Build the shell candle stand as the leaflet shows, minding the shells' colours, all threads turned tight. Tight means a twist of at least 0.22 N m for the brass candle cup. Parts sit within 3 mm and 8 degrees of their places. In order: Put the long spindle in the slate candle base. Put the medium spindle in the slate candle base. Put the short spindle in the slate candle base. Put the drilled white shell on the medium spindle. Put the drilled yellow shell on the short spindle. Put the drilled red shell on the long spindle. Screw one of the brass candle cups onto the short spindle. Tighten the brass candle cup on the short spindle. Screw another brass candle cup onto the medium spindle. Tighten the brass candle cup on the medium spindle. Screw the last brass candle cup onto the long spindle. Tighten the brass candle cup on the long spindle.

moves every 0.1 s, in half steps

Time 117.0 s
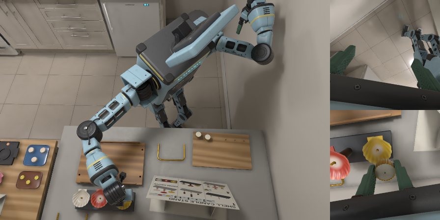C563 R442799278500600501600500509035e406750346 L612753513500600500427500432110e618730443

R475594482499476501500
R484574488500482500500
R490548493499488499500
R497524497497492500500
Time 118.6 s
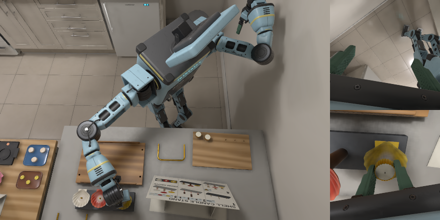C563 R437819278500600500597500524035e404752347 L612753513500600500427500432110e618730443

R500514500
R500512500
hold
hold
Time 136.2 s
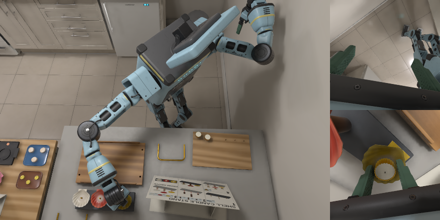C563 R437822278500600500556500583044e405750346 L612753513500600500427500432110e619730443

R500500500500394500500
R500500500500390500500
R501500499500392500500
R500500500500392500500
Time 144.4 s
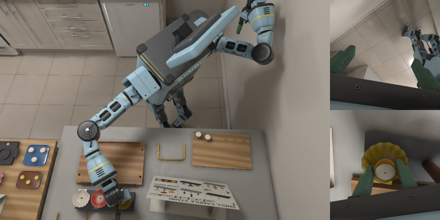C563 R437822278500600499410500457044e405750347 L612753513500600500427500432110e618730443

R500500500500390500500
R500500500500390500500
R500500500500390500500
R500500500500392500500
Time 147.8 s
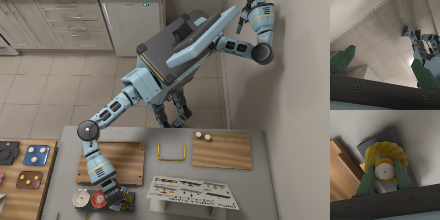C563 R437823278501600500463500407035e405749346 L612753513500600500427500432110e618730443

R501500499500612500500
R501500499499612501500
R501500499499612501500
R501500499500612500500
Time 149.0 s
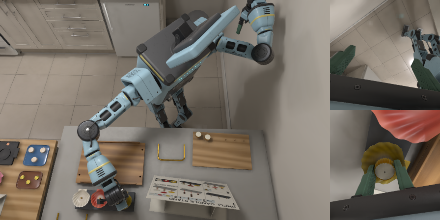C563 R437823279500600500457500590036e405749346 L612753513500600500427500432110e618730443

R499500499500508500500
hold
hold
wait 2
R499500499500502500510
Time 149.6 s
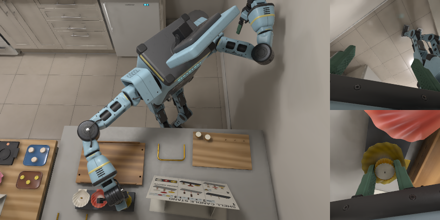C563 R437823278500600500460500592035e405749346 L612753513500600500427500432110e618730443

R499500499500502500508
R500500500
hold
hold
hold
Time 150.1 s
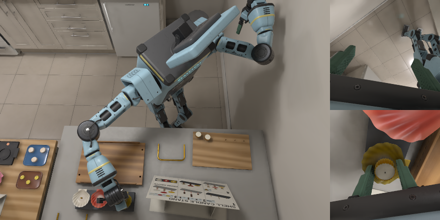C563 R437823278500600500461500592043e405749346 L612753513500600500427500432110e618730443

R500482500500498500508
R503460503500496500515
R514436509500488500500
R526422520500478500500
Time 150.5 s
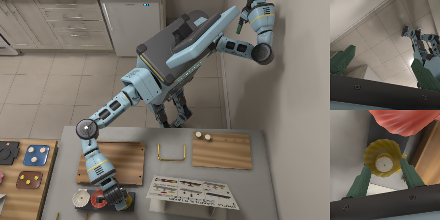C563 R438815279500600499457501590058e404746348 L612753513500600500427500432110e618730443

R537420529500470500500
R545426535500466500500
R558438542501462501500
R567452550501462501500
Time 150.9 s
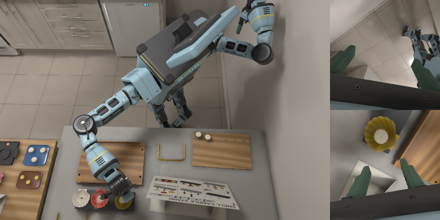C563 R447799287500600499436500577058e402743350 L612753513500600500427500432110e618730443

R578468556501464499500
R584480562501468499500
R589492565501470499500
R589498565500470500500
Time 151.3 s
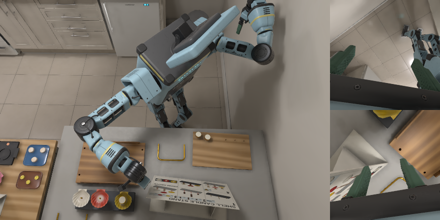C563 R465794300500600499419500559058e404745347 L612753513500600500427500432110e618730443

R589502565500472500500
R588500563501474499500
R588500563501472499500
R586500565500472500500e561550457
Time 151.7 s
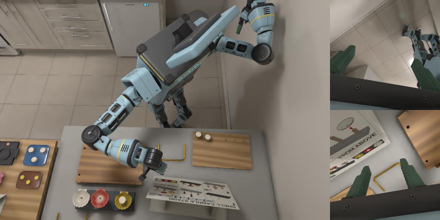C563 R481794312500600499410500543058e413755340 L612753513500600500427500432110e618730443

R588502566501472501500
R589500565501472499500
R589502565501472499500e584530461
R588500566500472500500e588506463
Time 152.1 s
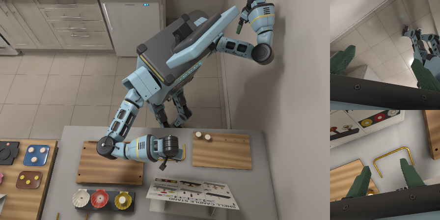C563 R500794326500600499403501523058e429765331 L612753513500600500427500432110e619730443

R588500566500472500500e588490466
R588500566501472499500e592482470
R588500563501472499500e594474476
R588502563501472499500e597468482
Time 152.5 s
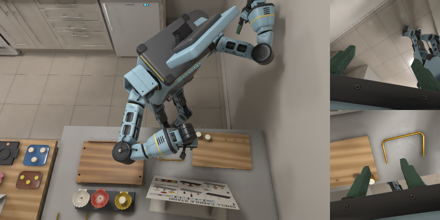C563 R519794340500600498400500503058e449761324 L612753513500600500427500432110e619730443

R589504565500472500500e602468487
R586510565500470500500e604478495
R584524562501468499500e598498503
R575544556501466499503e590518510
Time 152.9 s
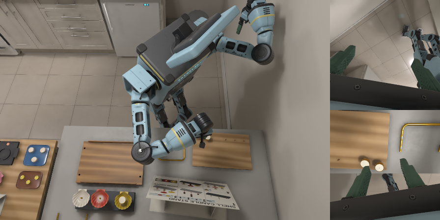C563 R540797355500600499403500478058e472757323 L612753513500600500427500432110e618730443

R566566548500466500500e576534515
R555582542500466500500
R547590536501466499500
R538590530501468499500
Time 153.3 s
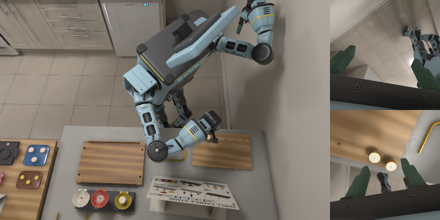C563 R553813364499600499411499454061e486765327 L612753513500600500427500432110e618730443

R529572520500476497500
R519548512500484497500
R508524506
hold
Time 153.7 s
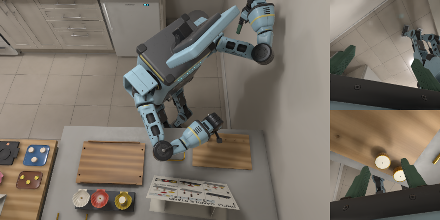C563 R557824368500600499418500442061e490771330 L612753513500600500427500432110e618730443

hold
R499500499500500500500
R500502500
R503514503
R503526506
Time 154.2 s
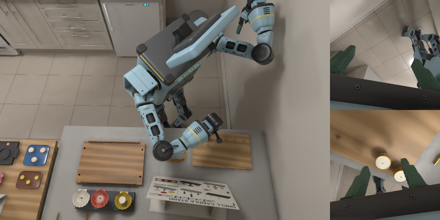C563 R558825368500600499418500443061e491772330 L612753513500600500427500432110e618730443

R502540509
R504548507
R501544504
R500530500
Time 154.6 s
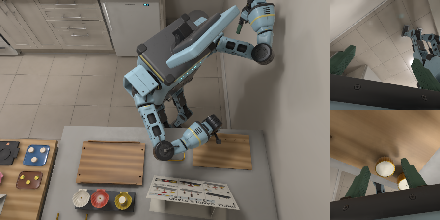C563 R558834369500600499418500443061e491776331 L612753513500600500427500432110e619730443

R500516500
hold
hold
R500500500500498500494
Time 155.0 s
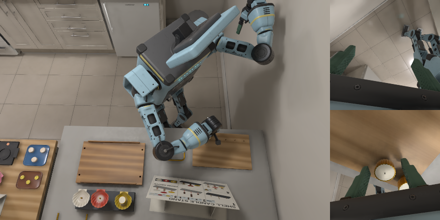C563 R558837369500600499418500443061e491777332 L612753513500600500427500432110e618730443

hold
R500500500500500500494
hold
R500498500500500500494
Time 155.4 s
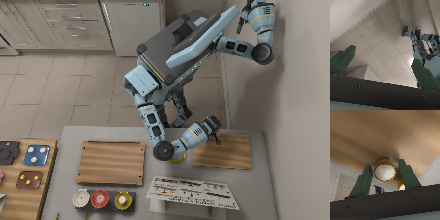C563 R558837369500600499418500442051e491777332 L612753513500600500427500432110e618730443

hold
R500500500500500500494
hold
R500500500500500500494
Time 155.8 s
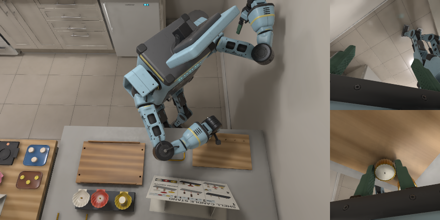C563 R558836369500600499419500442039e491777332 L612753513500600500427500432110e618730443

R500500500
R500500500500500500494
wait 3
R500482500
R500460500
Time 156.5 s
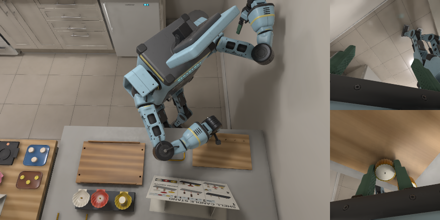C563 R558835369500600499419500442035e491777331 L612753513500600500427500432110e619730443

R497432497500498500500e500460489
R489414494500492500500e496448484
R475402488500482500500
R458406481501474501500
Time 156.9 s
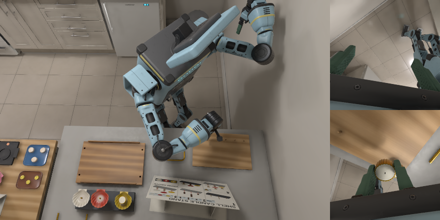C563 R555818368501600499423500437035e489767328 L612753513500600500427500432110e619730443

R453404475501468501500
R450408472500466503500
R443412471499466501500
R435422467500466500500
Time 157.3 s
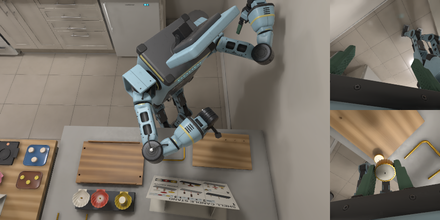C563 R544798362500600499440499420035e479757324 L612753513500600500427500432110e619730443

R422438460500466500500
R413458455501468501500
R407476452501470501500
R405490449501472501500
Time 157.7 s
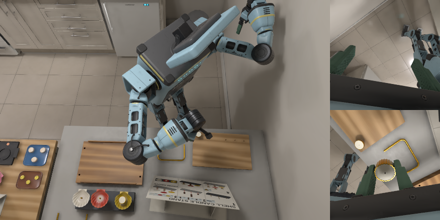C563 R526788353501600499461499408035e458753323 L612753513500600500427500432110e619730443

R403498450499474501500
R402498449499476501500
R403500450500476500500
R405500449501474501500
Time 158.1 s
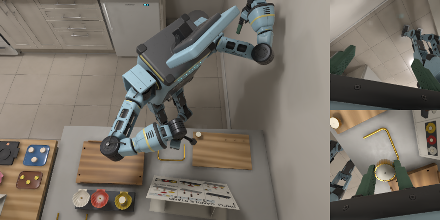C563 R508788344501600499476499403035e431752329 L612753513500600500427500432110e619730443

R406500451501474501500
R405500449499476501500
R403500450499476501500
R403498450500474500500
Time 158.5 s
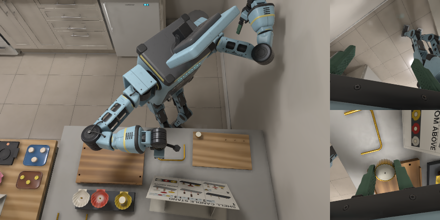C563 R487788333500600499495499400035e410750342 L612753513500600500427500432110e619730443

R403500450500474500500
R402500449500474500500e439492567
R406500451499474501500
R405498449499474501500
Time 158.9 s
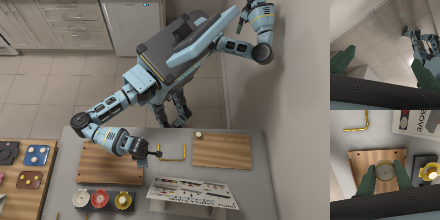C563 R464788321501600499516499401035e396747356 L612753513500600500427500432110e618729443

R403500450500476500500
R402500449500476500500
R406500451499474501500
R405500449499474501500e488504522
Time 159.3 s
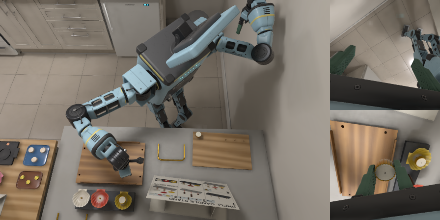C563 R443788310501600499534499406035e390745366 L612753513500600500427500432110e618730443

R406500451499474501500
R405498449500474500500
R403500450500474500500
R405500449499474501500
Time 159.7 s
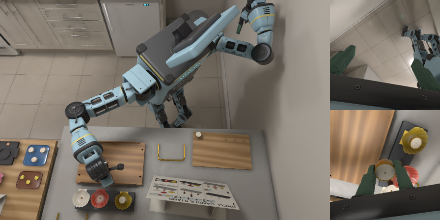C563 R425788301501600500549499413035e389746368 L612753513500600500427500432110e618730443

R405504449499474501500e506504489
R407510449499472501500e511508476
R409522451499466501500
R414532454499464501500
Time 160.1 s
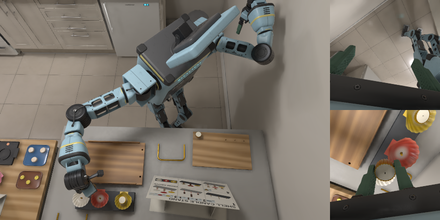C563 R405790290501600500566499425035e391746365 L612753513500600500427500432110e618729443

R424544458499462501500
R435552462499462501500
R442556466499462501500
R449556471499464501500
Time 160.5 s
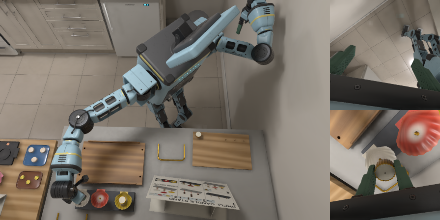C563 R387801281502600500586499448035e395748358 L612753513500600500427500432110e618730443

R463544477499472501500
R477530483499480501500
R491514490
R497504497
